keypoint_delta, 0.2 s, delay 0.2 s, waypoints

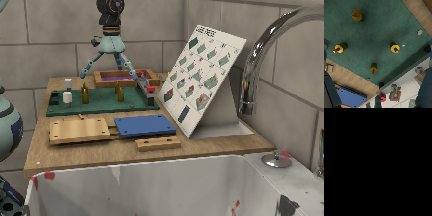R -174 305 1312, -1 100 -2, 93 1 37, 142, tips 0 -105 132, 94 54 130, -95 55 129. Base. Camera 391, 0 30 95, 100 -1 0

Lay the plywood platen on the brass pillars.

R498500494501500498499500502t500505502i497498501m503499502 B500500500
